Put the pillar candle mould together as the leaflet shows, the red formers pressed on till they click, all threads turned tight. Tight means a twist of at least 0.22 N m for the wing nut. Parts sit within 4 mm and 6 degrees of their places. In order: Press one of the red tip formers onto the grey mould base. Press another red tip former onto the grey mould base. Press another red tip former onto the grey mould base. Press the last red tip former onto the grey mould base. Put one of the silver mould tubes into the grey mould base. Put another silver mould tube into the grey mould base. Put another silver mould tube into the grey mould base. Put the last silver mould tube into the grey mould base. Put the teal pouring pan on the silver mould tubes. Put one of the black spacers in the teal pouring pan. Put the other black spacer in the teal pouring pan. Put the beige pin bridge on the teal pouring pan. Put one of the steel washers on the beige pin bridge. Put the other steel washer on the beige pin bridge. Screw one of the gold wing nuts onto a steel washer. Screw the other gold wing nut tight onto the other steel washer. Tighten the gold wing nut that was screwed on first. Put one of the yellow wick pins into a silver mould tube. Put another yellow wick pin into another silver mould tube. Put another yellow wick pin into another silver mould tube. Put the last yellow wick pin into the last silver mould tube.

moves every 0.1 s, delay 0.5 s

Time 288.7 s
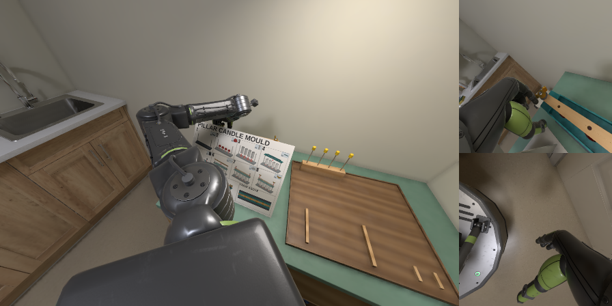C542 R549747153426567500567574492096t515488623i521606624m504606625r487607622l472604602e552622151 L492606410490599512563515424021t515480624i516432625m506456574r490460566l479461560e447558347 E573542

L521498491i501499500
L517498484t505499501i501502500
L509498480
L499498478i501507500
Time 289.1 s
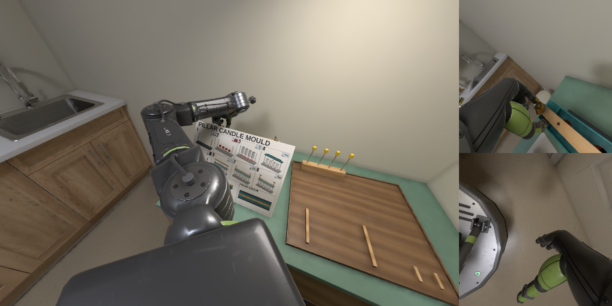C542 R549747153426567500567574492096t515488623i521606624m504606625r487607622l472604602e553623151 L493607418490599511564515424024t515480624i514427625m506456574r490460566l479461560e451557349 E573542

L489498481i501508500
L481499487t499500499i500508499
L478499497i500505499e484506490
L479499506t499500500
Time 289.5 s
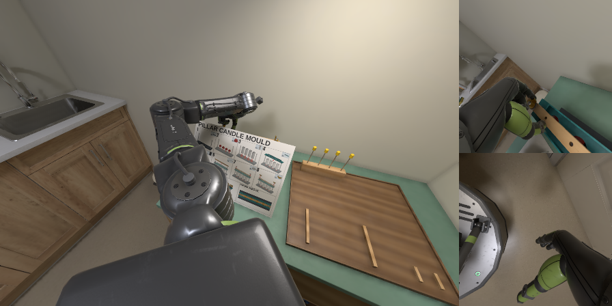C542 R549746153426567500567574492096t515488623i521606624m504606625r487607622l472604602e553623151 L500607416490599512564516424028t514481624i514420626m506456574r490460566l479461560e455556351 E573542

L485500514i499498500
L493500519i499496500
L504500520i498494501
L512500517i499494501
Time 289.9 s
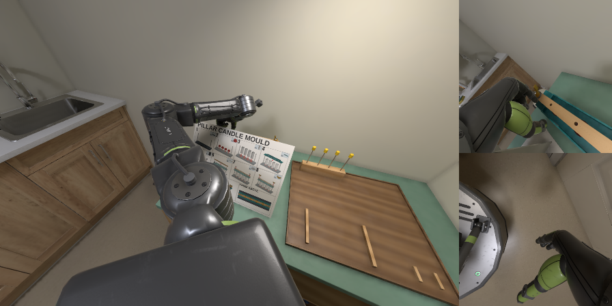C542 R548747153426567500566574492096t515488623i521606624m504606625r487607622l472604602e552623151 L496607409490599512563516424023t516480625i516428626m506456574r490460566l479461560e449557348 E573542

L519499510i499494501
L522499502
L521499492t502500500i501499500
L518499485t505500500
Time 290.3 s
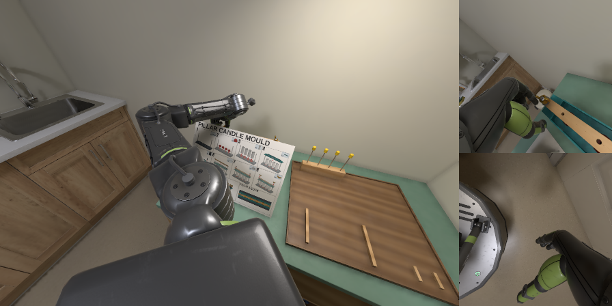C542 R549747154426567500567574492096t515488623i521606624m504606625r487607622l472604602e553623151 L490607414490599511564515424021t515480625i515432624m506456574r490460566l479461560e447558347 E573542

L510499480t505500500i501504500
L501499478t503500500i501507500
L490498480t501500500i501508499
L482498485t499500500i500508499
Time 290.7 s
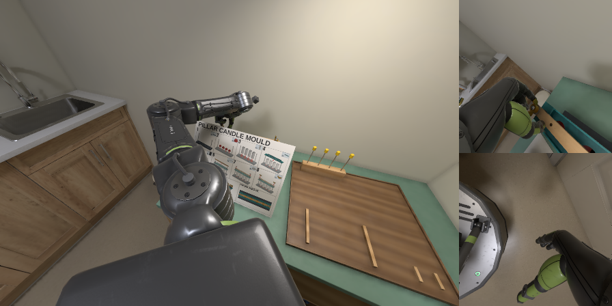C542 R549747153426567500567574492096t515488623i521606624m504606625r487607622l472604602e553622151 L496607419489599511564515424026t511480624i514423626m506456574r490460566l479461560e454557351 E573542

L478498496e483506490
L479499506
L485500514
L493500518i499496500
